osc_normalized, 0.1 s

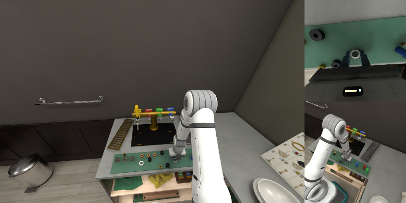R 455 43 19, 0 0 -100, 22 -98 0, 30. Base. Camera 12 162 806, 84 11 -53, 13 -99 0

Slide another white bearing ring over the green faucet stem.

[0.002, 0.001, 0.043, 0.000, 0.000, 0.000, 1.00, 0.000, 0.000, 0.000]
